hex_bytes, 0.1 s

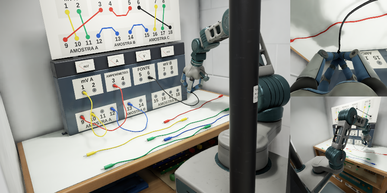R 207 345 1241, -17 89 41, -90 -31 29, 1, tips 0 -12 157, 13 0 157, 0 8 155, -10 0 155. Base. Camera 441, -3 28 96, 99 10 0

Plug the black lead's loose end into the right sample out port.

7F984B8187DE829797FFF8007F380081880080C80080B80C7E880080C800800800
